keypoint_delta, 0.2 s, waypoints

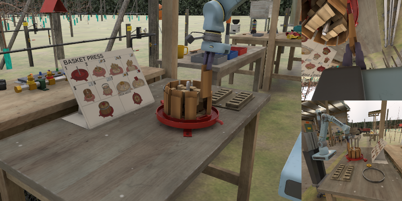R 203 205 987, -16 98 -11, 58 0 -81, 8. Base. Camera 1256, 0 32 95, 100 1 0

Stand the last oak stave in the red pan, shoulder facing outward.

R501550501504500493495500506 B500500500
